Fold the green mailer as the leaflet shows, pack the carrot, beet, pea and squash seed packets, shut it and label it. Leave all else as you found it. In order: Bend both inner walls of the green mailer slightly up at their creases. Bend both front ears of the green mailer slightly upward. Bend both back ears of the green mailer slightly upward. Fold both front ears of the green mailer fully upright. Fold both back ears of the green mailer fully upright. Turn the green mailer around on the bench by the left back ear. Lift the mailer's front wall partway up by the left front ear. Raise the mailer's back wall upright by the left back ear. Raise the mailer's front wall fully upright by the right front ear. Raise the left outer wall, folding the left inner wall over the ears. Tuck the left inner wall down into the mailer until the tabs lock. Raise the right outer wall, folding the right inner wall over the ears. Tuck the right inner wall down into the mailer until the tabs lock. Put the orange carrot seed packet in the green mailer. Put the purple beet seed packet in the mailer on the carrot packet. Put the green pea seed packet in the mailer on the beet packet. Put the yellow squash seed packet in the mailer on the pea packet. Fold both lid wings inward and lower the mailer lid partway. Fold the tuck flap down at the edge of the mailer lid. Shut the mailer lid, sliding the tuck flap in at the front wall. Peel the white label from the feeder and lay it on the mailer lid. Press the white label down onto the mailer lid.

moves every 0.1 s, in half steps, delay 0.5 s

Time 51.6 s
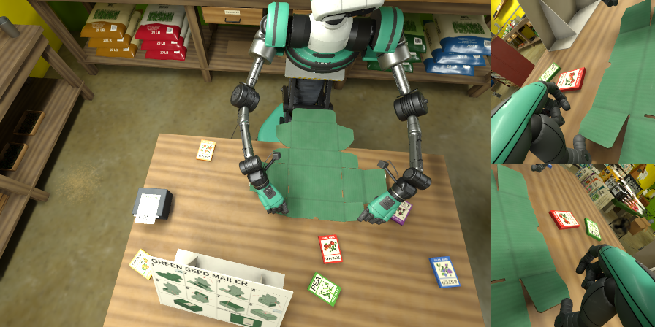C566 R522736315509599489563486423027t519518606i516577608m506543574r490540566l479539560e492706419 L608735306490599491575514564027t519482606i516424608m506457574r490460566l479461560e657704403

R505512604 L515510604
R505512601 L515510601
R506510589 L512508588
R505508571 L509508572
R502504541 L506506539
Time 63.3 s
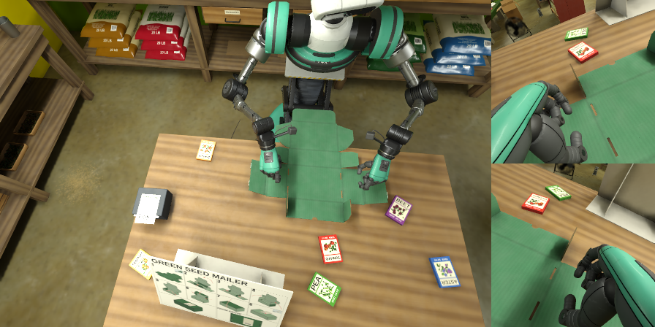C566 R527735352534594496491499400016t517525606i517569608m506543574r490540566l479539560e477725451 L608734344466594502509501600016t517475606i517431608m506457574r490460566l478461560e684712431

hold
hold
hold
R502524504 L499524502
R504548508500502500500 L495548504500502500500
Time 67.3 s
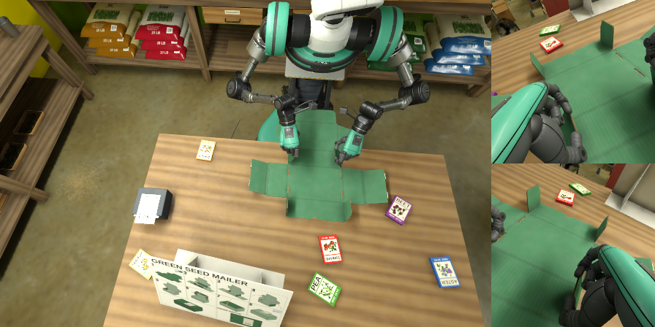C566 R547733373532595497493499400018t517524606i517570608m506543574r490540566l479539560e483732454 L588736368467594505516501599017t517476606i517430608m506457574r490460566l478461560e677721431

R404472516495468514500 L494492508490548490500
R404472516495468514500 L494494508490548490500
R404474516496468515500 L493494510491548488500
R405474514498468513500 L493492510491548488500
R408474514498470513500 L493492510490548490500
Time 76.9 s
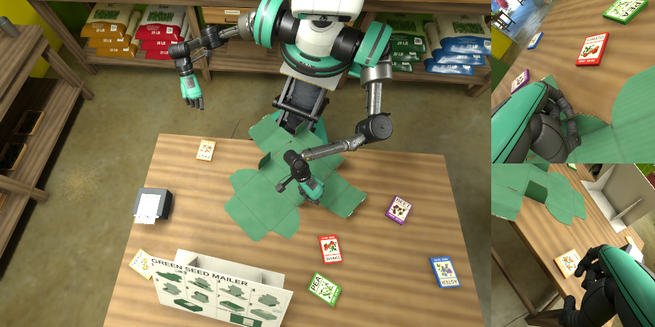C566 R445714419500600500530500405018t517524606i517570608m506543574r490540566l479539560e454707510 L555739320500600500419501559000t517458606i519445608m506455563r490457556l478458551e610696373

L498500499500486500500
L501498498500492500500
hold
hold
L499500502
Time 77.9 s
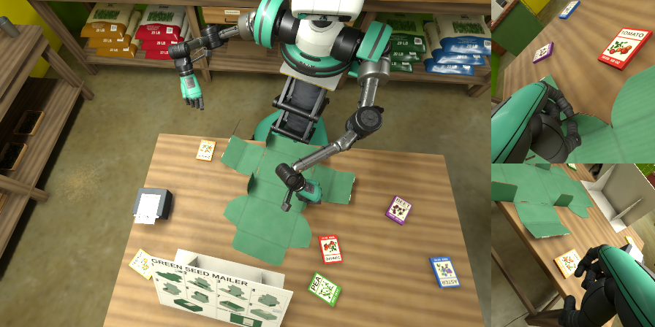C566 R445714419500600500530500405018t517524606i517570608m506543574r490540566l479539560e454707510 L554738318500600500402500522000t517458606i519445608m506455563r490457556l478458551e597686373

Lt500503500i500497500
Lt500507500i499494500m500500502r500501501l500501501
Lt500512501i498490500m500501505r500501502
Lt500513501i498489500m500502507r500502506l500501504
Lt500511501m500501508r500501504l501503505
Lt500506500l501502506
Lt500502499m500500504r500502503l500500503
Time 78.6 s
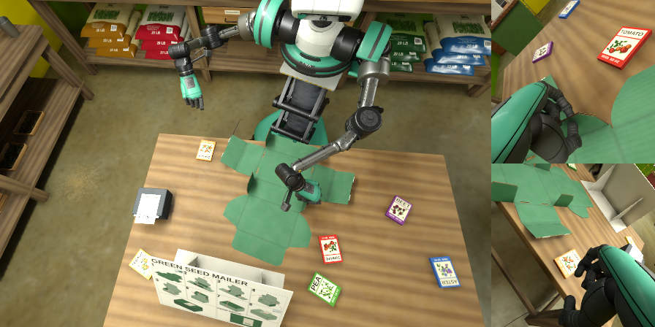C566 R445714419500600500530500405018t517524606i517570608m506543574r490540566l479539560e454707510 L554739318500600500402500522000t517461606i519443608m506455563r490457556l478458551e597687373

L502496501r500502503l500499503
L502478501m500500503r500501503l501500502e504476495
L501458498r500500502l501500502e505456494
L501442498m500500501e505446494
L500438500m500500499r500499501l500500501e502446497
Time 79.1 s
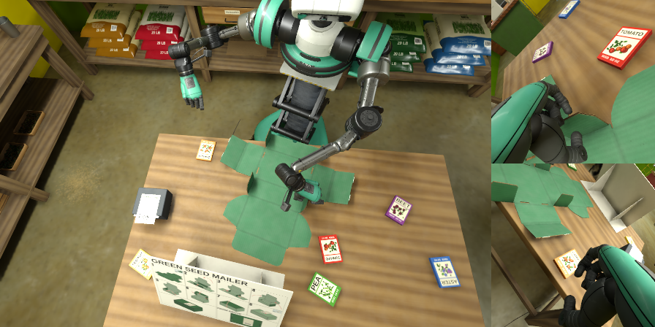C566 R445714419500600500530500405018t517524606i517570608m506543574r490540566l479539560e454707510 L554739318500600500402500522017t517476607i517430608m506457572r490459561l479461556e597687373

L500438500r500499501e498448499
L500446500e499454502
L502468501e499472502
hold
hold
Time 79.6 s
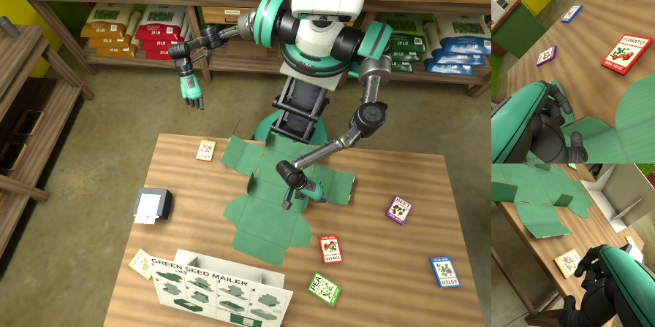C566 R445714419500600500530500405018t517524606i517570608m506543574r490540566l479539560e454707510 L554731318500600500403500522018t517476606i517430608m506457575r490461565l479461559e598679372

hold
B500501501
L500498500 B497508509
B492519522
B488528533
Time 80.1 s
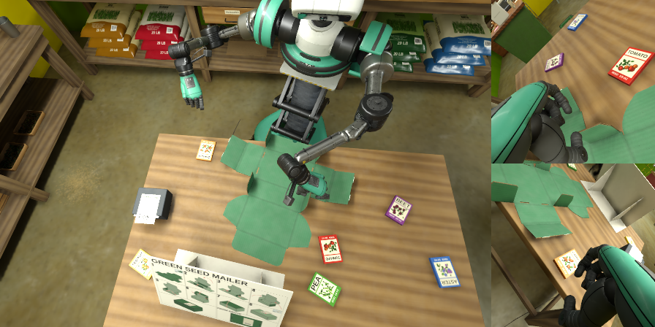C566 R445714419500600500530500405018t517524606i517570608m506543574r490540566l479539560e454706510 L554721318500600500402500522018t517476606i517430608m506457574r490460566l479461560e598670372

B488529535
B491521526
B496509511
hold
hold
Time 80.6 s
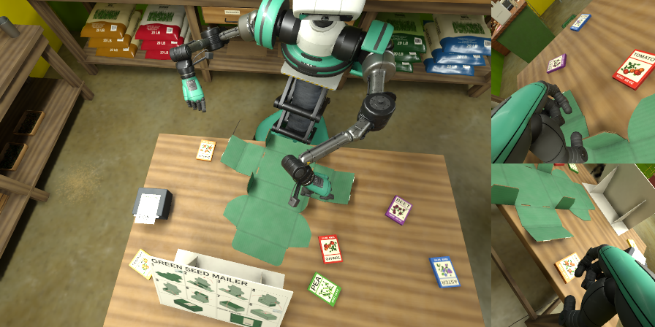C566 R449715415501600500533500406018t517524606i517570608m506543574r490540566l479539560e457707507 L561721317501600500402501519018t517476606i517430608m506457574r490460566l479461560e605670372

hold
hold
hold
hold
hold
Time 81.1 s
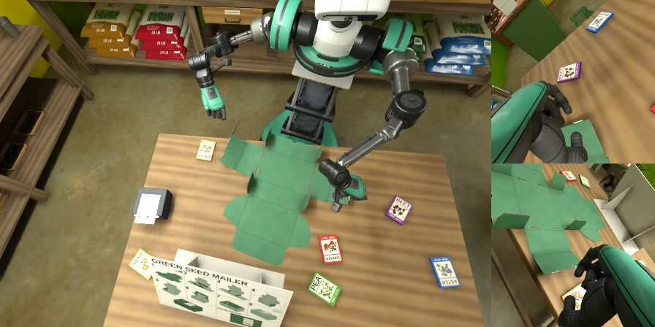C566 R465714405500600500540500408018t517524606i517570608m506543574r490540566l479539560e465707497 L583721316500600500401500512018t517476606i517430608m506457574r490460566l479461560e622670374

hold
hold
R522502491500498500500t500499500i500501500 L498500516500528500500e534478498
R540506480t499493501i499507500 L497500535500556500500e567456497
R552508474500496500500t498488506i498512506 L499502544500568500500e577456500
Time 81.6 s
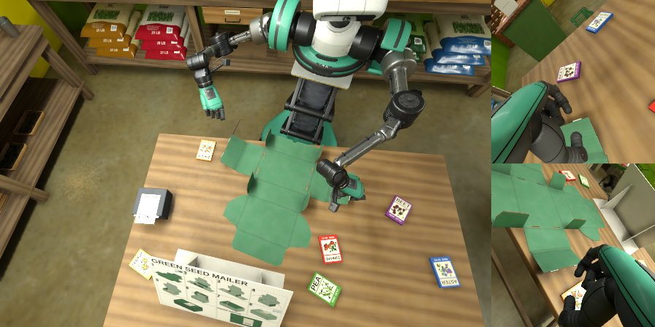C566 R466714405500600500540500408018t517524606i517570608m506543574r490540566l479539560e465707497 L584721316500600500401500512018t517476606i517430608m506457574r490460566l479461560e622670374

R556508472500496500500t498485513i498516514 L499504544502568501500e575474503
R558508468500496500500t499485515i499516516 L495504544503570500500e570482507
R562510466499494502500t502482512i500516511 L493504542503570500500
R565510466497494500500t503483506i501516503 L493500542500568500500
R565512466498496499500t501486501i501512499 L495502544502568501500
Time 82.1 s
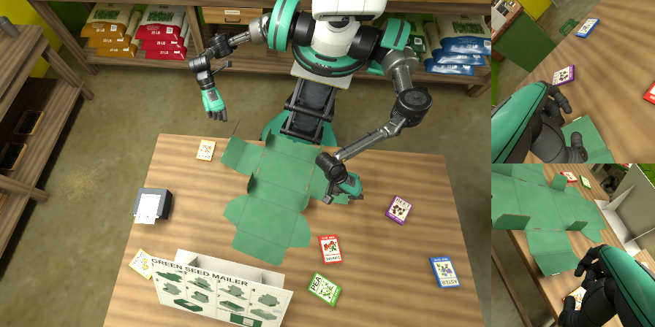C566 R470715403500600501541500409020t517522606i517572608m506543574r490540566l479539560e465707496 L583721319500600499405501531018t517476606i517430608m506457574r490460566l479461560e629665374

R565510466498496499500t498492499 L495502544502568501500
R565510466500494500500t498496499 L495502544500568500500
R565510466500494500500 L496502542500568500500
R565510466 L496502542502568501500
R565510466498496499500 L496502542502568501500
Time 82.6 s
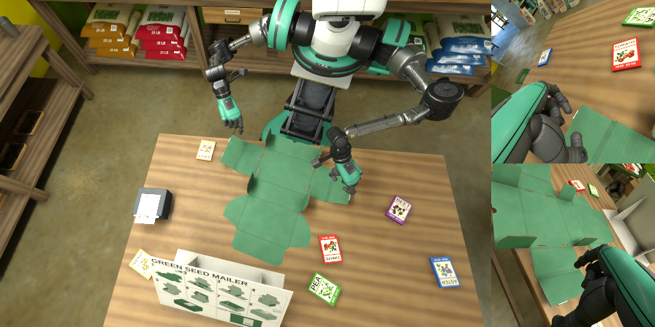C566 R486717395500600501545501411060t517496624i515599625m506543574r490540566l479539560e466709488 L582722330500600499442501582018t517476606i517430608m506457574r490460566l479461560e647661376

R564512468498494499500 L496502542500568500500
R564512468500494500500 L496506542500568500500
R565510466500496500500 L495508544500568503500e547512530
R563510465497496500500 L496510542499568504500e546510532
R563512465497494500500 L497510540499568504500e539514529
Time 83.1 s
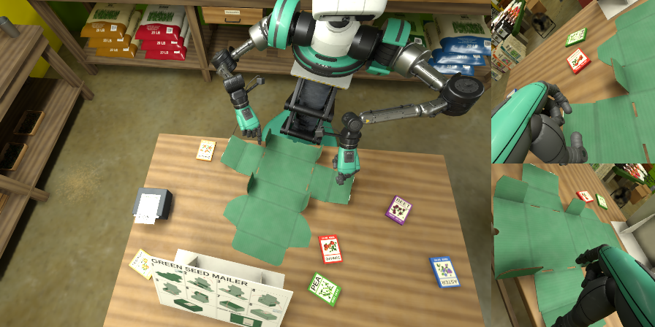C566 R503720386500600501549501413071t516488623i516606624m506543574r490540566l479539560e469713475 L580723341500600500501500600018t517476606i517430608m506457574r490460566l479461560e664663381

R561516465500490500500 L498512543500568503500e534512525
R555522463500486500500 L496512542500570503500e526510519
R543530462498476499500 L495512541499570504500e513508512
R531542461498466499500 L496514539499568504500
R521546461498460499500 L497512540500568503500
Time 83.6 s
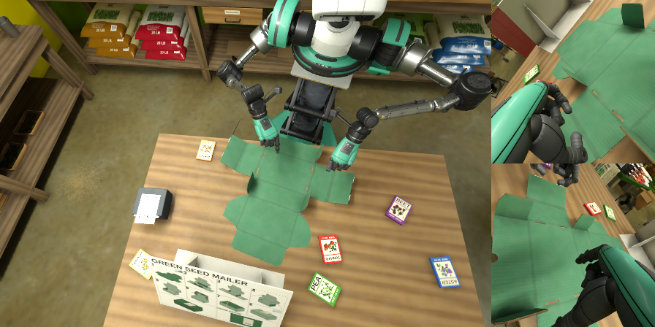C566 R522724376500600500553500415071t516488623i516606624m506543574r490540566l479539560e477717459 L579725354498600499565502576018t517476606i517430608m506457574r490460566l479461560e680667390

R515548464500460500500 L496512542500568503500
R509542467498464499500 L495510541499570504500
R506534475498472499500 L496512539499564502500
R504520488500484500500 L497508525499542502500
R502506497500494500500
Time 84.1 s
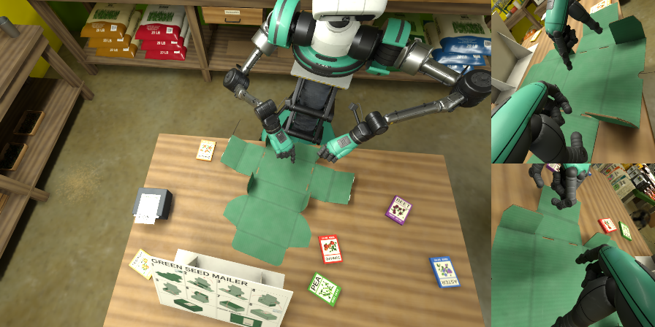C566 R534732366500600500570500429071t516488623i516606624m506543574r490540566l479539560e485718450 L578728365495600499597505523018t517476606i517430608m506457574r490460566l479461560e683670393

hold
L502498501
hold
hold
hold
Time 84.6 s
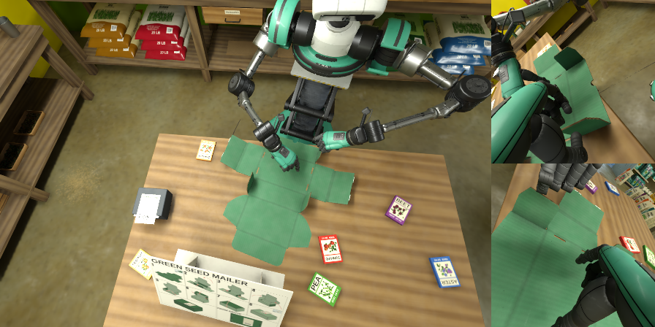C566 R536741359500600500585500448071t516488623i516606624m506543574r490540566l479539560e489718445 L576730373493600501597507475018t517476606i517430608m506457574r490460566l479461560e680672390

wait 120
R493514502 L499508502
R485532504500498500500 L498516503
R481540506 L496520505
R486536505 L495518504t500497500i500503499
R493528502 L496518505t501492500i501506499e494496495
R499522502 L496518505500498500500t501490500
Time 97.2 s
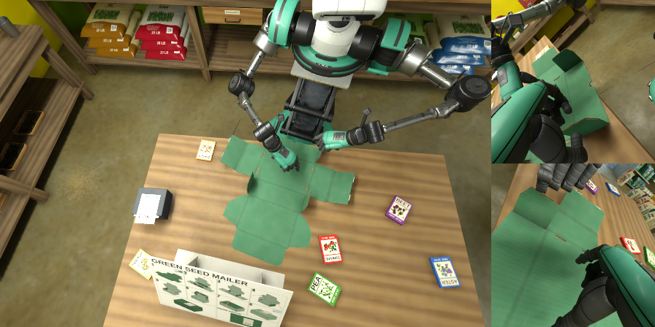C566 R536741359500600500586500448071t516488623i516606624m506543574r490540566l479539560e489718445 L577730374493600502596507474018t517476606i517430608m506457574r490460566l479461560e680672390

R499522502 L496516505t500494500i500505500
R499528502 L498520503t500501500i501504500
R499530502i500499500 L496520502t500502500i501504500
Rt500501500 L496518499t500501500
L497512498t500497500i500502500
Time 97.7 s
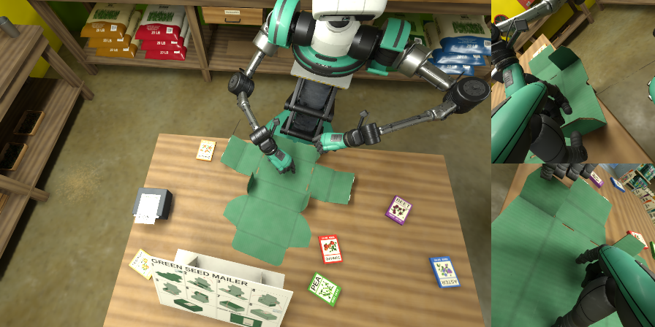C566 R533749360500600500586500449072t516488623i516606623m506543574r490540566l479539560e488720448 L576735375493600502596507474014t517474606i517433608m506457574r490460566l479461560e679673389

Rt500502501 L498510499t500499499l500500499
Rt500503501 Lt500496498i500504498m500499501r500500498l500500498
Lt500493497i501507497m500499498r500500497l501500497
Rt500504501i500498500 Lt501492496i502508496m500500497
Ri500496501 Lt501493497i501507497m500500497r500500497l501499497
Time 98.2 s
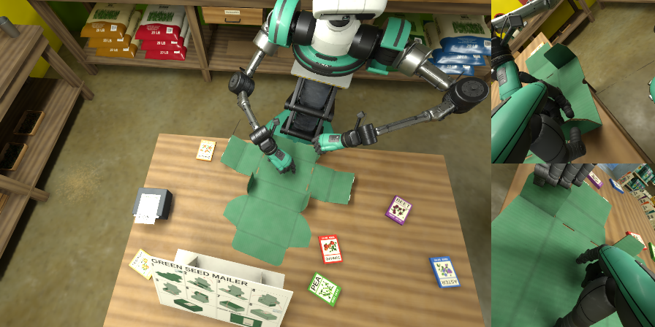C566 R533749360500600498586499449073t515486622i515606623m506543574r490540566l479539560e488720448 L575739376493600501596507475006t518469607i519439607m507457572r490460566l479461560e678673389

Ri500495502 Lt501494498i501505499m500500497r500500497
Rt501505502i501492503 Lt501494498m500500497l500500498
Ri501490503 Lt501494498i501504499m500500497r500500497l500500498
Rt500506502i501489503 Lt501494498i501506498m500499498l500500498
Rt500506501i501488503 Lt501494498m500499498r500499497l500499498
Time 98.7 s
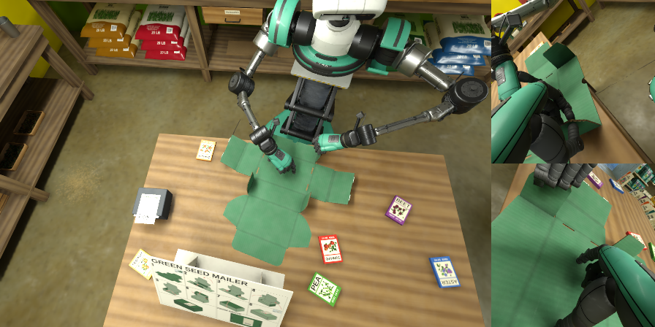C566 R533749360500600498586499449074t515486622i515606623m506543574r490540566l479539560e488721448 L575740376493600501596507475000t518464604i519446605m507456568r490460563l479461557e678674388

Rt500507502i501487504 Ll500499498
hold
Rt501508502 Lt501493498i500507497r499499499l500499498
Rt501509502
Rt501508502
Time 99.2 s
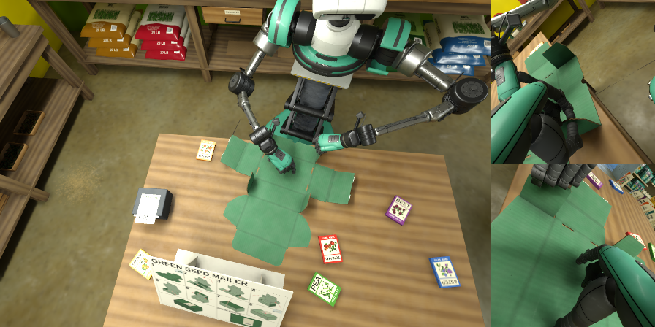C566 R533749360501600498586498449073t515486622i515605624m506543574r490540566l479539560e488721448 L575740376493600501596507475000t518461604i520447605m507456564r491460559l479460554e678674388

Rt501507501 Li500507496r500499499
L499504494
R497528500 L494500491
Ri501488502 L490494483
Ri501489503 L487488473
L487486463
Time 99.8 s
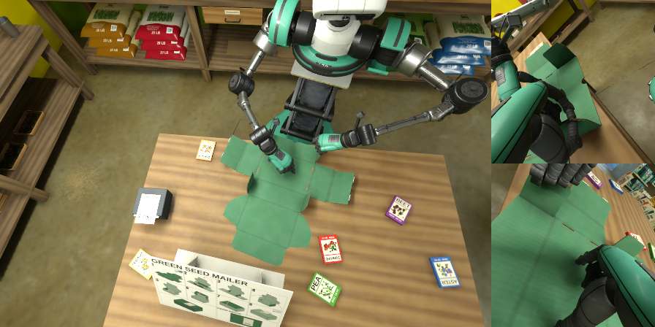C566 R533749360501600498586499449073t515486622i515604624m506543574r490540566l479539560e488721448 L575739376493600501596507475000t518461605i520447606m507455562r490458557l478458551e678674388

Rt500506502 L485484454
Rt500506502i502487503 L480486446
L478492442
Rt500506501 L478500439e465498479
L478510439e465500479
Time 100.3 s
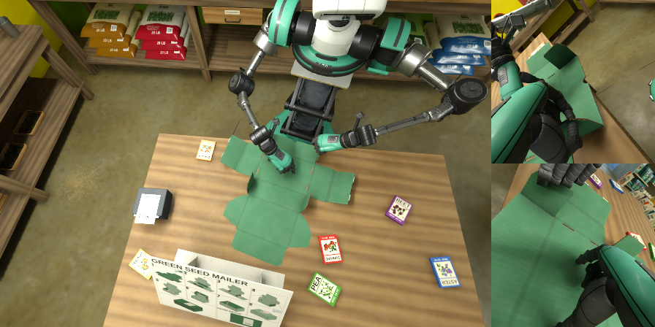C566 R533749360500600498586499449073t515486622i515605624m506543574r490540566l479539560e489720448 L573738374493600502596507474000t518461605i519447607m507455562r490458556l478458551e677673387

Ri502487503 L477520441
L480528446
Rt500506502 L485530456
R498528503 L489528467
Rt499507502 L492522477t500496498i501505497
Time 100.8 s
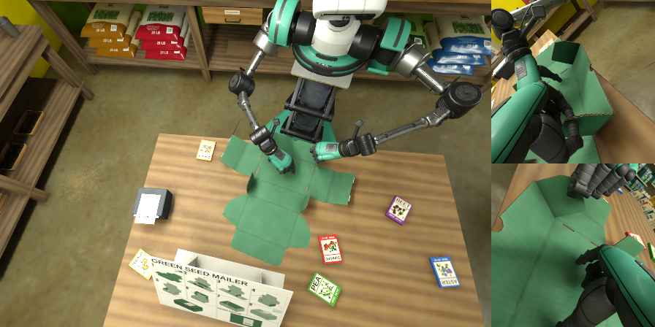C566 R533749360501600498586498449073t515486622i515604624m506543574r490540566l479539560e489721448 L569734363493600502596507474000t518462605i519447606m507455562r490458556l478458551e670673383

Rt499507501 L495514486t500499500i500501500
L497506490t500501500i500499500
L497504490t500502500i500498500
L495504486t500503500i500497500
Rt499507502i502486504 L494504485t500503500i499497500
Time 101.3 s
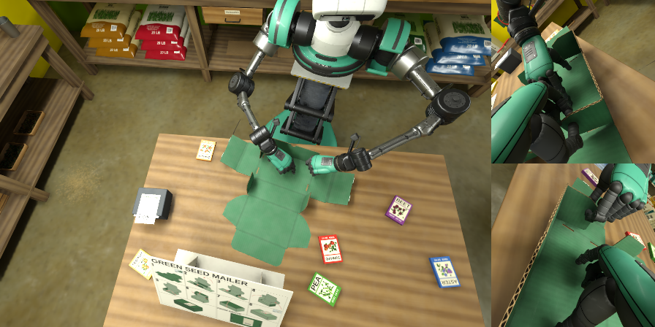C566 R533749360501600498586498449073t515486622i515604624m506543574r490540566l479539560e488721448 L565740351493600502596507475000t518462605i519447606m507455562r490458556l478458551e661676379

L489502474498500499500t500507501i499491501m500501504r500501502l500501502
L484500458494500501500t499512501i498486501m500502507r500501504l500501503
Rt499507502 L479500445493500502500t499513501i498485501m500501508l501502506e464500488
L475500439493500502500m500501507r500501506l500500504
Rt499506501 L473500435492500504500m500500505l500501502
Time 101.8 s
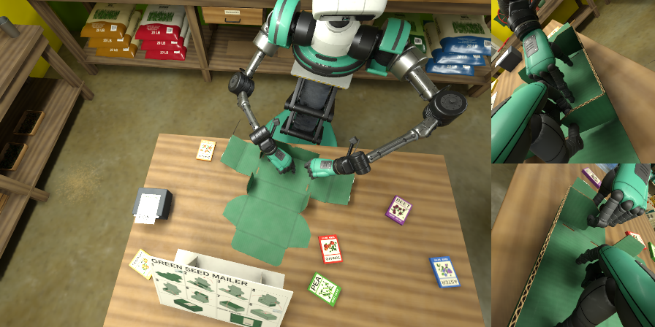C566 R533749360500600498586499449073t515486622i515605624m506543574r490540566l479539560e488721448 L564741349493600502596507475000t518464606i519445606m507455562r490458556l478458551e660677378

L475502437490500503500r500501505l500500502
L476502435490500503500i500499500r500500502
L474500434490500503500r500500502
Ri502487503 L475502437493498502500t500495500i500505500m499500501l501501502e442506494
Rt498506501 L475500439493498502500t500490500i501510500e441504496
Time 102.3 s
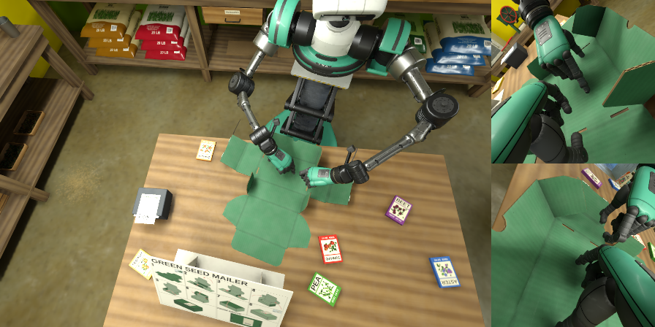C566 R533749360501600498586499449073t515486622i515604624m506543574r490540566l479539560e488721448 L559740336491600497596508474021t517478607i517428608m507457572r490459562l478460556e650678375

L479500447493500502500t500498499i500502499e447506501
L488502469494500501500t500502500i500501500l500500501
L496502489497500500500t500501500i500504500
Lt500498500i500504500
Lt500496500i500505500
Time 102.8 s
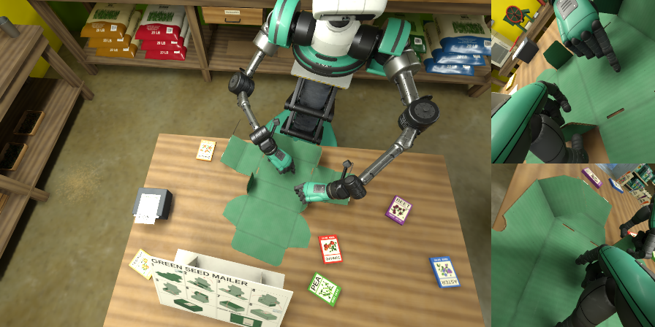C566 R533749360500600498586499449072t515486622i515604624m506543574r490540566l479539560e488721448 L554740321489599491596508474021t517478607i517428608m506457574r490460566l478460558e639681374

Lt501495500i501505500
hold
Lt500497500i500505500
Lt500498500i500505500
L500502497t500498500i501505500
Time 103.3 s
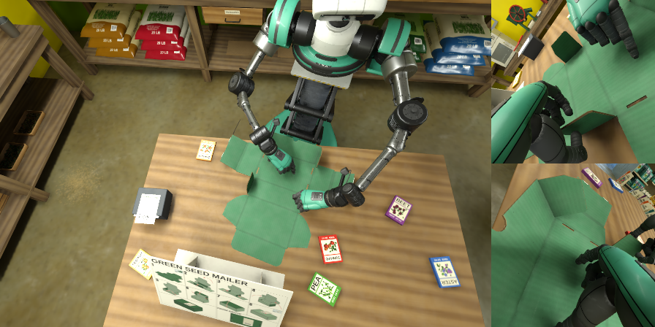C566 R533749360500600498586499449073t515486622i515605624m506543574r490540566l479539560e488721448 L551740315487598487596509474012t517474607i517435608m506457574r490460566l479461560e632682373

Lt500497500i501505500
Lt500496500i501505500
Lt500501499i500505499
Lt500498498i500502498m500500499l500500499
Lt501495497i501503497m501500497r500500497l500500498
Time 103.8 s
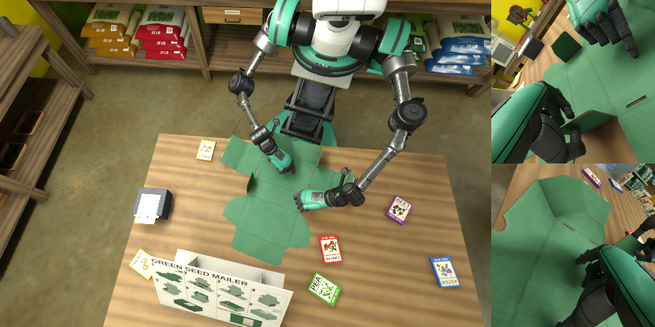C566 R533749360500600498586499449073t515486622i515605624m506543574r490540566l479539560e488721448 L551740315487598487596509474005t518469607i518441608m506457574r490460566l479461560e632682373

Lt501491496i501505496l501500497
Li501505497m500500497r500500497l501499497
Rt497507501 Lt501490496i501506498m500500497r500500497
Lm500500497r500500497l501499498
Li501506498m500500497r500500497l500500498
